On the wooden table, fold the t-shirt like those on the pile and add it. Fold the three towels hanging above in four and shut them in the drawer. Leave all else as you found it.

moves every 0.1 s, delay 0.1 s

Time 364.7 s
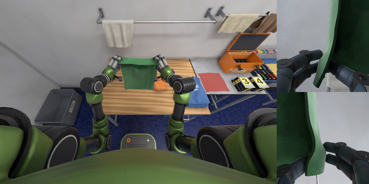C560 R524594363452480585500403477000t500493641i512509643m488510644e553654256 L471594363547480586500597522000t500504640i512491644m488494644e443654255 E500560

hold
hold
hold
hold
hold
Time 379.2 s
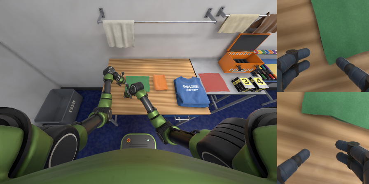C560 R479692352503594534594485532044t500469646i512530647m488530646e541651267 L460694382507598518595499468044t500531645i512470647m488470647e442643290 E500560

R458508489492522499500 L499507503487479497500
R458509489492521499500 L499507503487480497500
R463508491494518499500 L499506503489483497500
R470506493495515499500 L500505501491486497500
R481503495
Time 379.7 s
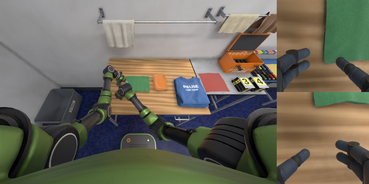C560 R464696348513597522599485507044t500469646i512530647m488530646e532648272 L460697383509600503599491494044t500531645i512470647m488470647e442640296 E500560

L501501500
R497500498 L501500499499498500500
hold
hold
hold
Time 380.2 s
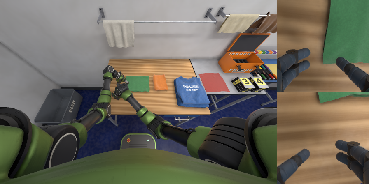C560 R460697347515597519599484501044t500469646i512530647m488530646e528647274 L460697383510599500599490501044t500531645i512470647m488470647e441639297 E500560

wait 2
B503499500
B511498500
B523496500
B534493501
B543491501
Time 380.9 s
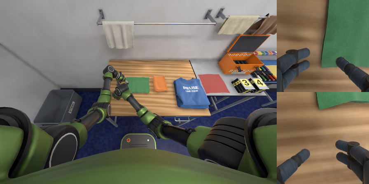C560 R460697349515597520599484501044t500469646i512530647m488530646e528647275 L460697385510599501599490501044t500531645i512470647m488470647e441639298 E500560

B548490501
B549490500
B546490500
B541492500
B532494501
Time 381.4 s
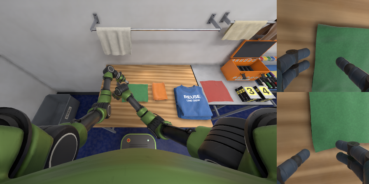C560 R460697346515597519599485501044t500469646i512530647m488530646e528647270 L460698383510600500600490501044t500531645i512470647m488470647e441639293 E500560

B521496501
hold
hold
hold
hold
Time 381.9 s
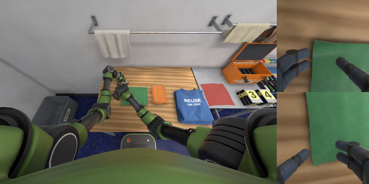C560 R460697346515597519599485501044t500469646i512530647m488530646e528647273 L460697383510600500600490501044t500531645i512470647m488470647e441640296 E500560

hold
hold
hold
hold
hold
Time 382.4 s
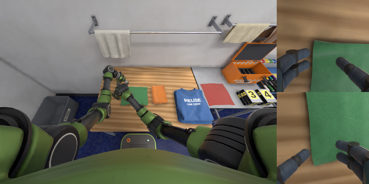C560 R460697347515597519599485501044t500469646i512530647m488530646e528647273 L460697383510600500600490501044t500531645i512470647m488470647e441639296 E500560

R501501498 L501500498
R501504499 L501504499
R501509500 L502508499
R501512500 L502512498
R502514500499501501500 L503513498
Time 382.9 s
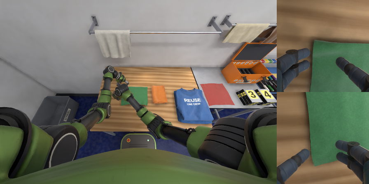C560 R460699347515597519599484501044t500469646i512530647m488530646e528647274 L460699383510600500599490501044t500531645i512470647m488470647e441639297 E500560

R502514499 L503514497
R502514499 L502514497
R501515499 L502514497
R501515499 L501514498
R501515499 L501514499
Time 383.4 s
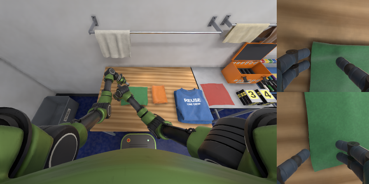C560 R460704347515597518599485500044t500469646i512530647m488530646e529647274 L460704383510600500600490501044t500531645i512470647m488470647e441639297 E500560

R501512499 L501512499
R501510499 L501510499i500501500
Rt500505499i500496499m500496500 L502506499t500494499i500505499m500505499
R502503499500500499500t500503500i500497500m500497500 Lt500485496i500512497m500511497
R503501499t500511497i500491498m500492498 L503500499501501499500t500474490i500520494m500520494
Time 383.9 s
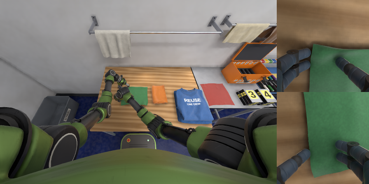C560 R460709347514597518599485500040t500471645i512528646m488529646e529647274 L461709383510600500599490501038t500528645i512473646m488473646e442639297 E500560

R504500499500500498500t500523492i500482495m500482495 L503499499t500469485i500525491m500525491
Rt500533484i500473490m500473490 L503499499t500480492i500517495m500518495
R503500499500500498500t500525488i500479492m500478492 L503499500500500499500t500492498i500509498m500509498
R503499499500500498500t500512496i500487496m500487497 L503499499t500498501i500504500m500503500
R503500499500500498500t500508498i500490498m500490498 L504499500500500498500t500507505i500496503m500496503
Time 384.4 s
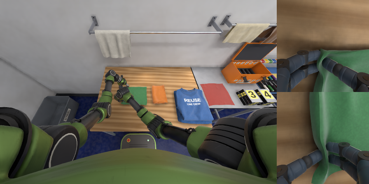C560 R461709347517597518599483500005t500491638i512513643m488514642e528647274 L462709383511599500599489500001t500507639i512489643m488489642e442639297 E500560

R503500499500500498500t500503500i500494499m500494499 Lt500514506i500490503m500490504
R503500499500500497500t500496503i500501501m500500501 L504499499500500498500t500513506i500492503
R503500499500500497500t500490505i500506502m500505502 L503499499500500498500t500510504m500494502
R503500499500500497500t500493504i500503502m500504502 L503499499500500498500t500504502m500499501
R504500499500500497500t500500501i500498500m500500501 L503500499500500498500t500492497i500506498m500507498
